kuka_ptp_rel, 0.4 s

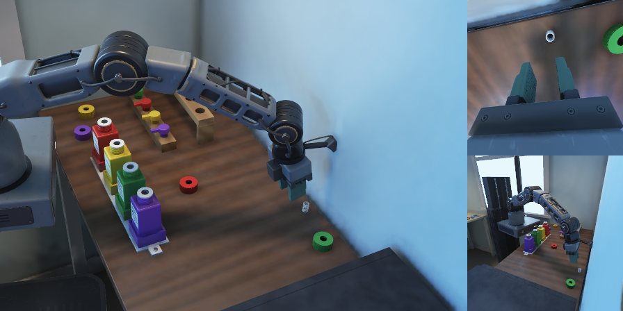R joints 12 63 54 7 53 -31, 694 -119 834, 20 5 -98, 26 -97 0, 32. Torso joints 458. Base. Camera 313 -1093 1728, 19 76 -62, 98 -21 5

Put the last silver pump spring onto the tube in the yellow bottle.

PTP_REL {A1 -0.03, A2 8.27, A3 -12.63, A4 0.18, A5 3.64, A6 0.31}
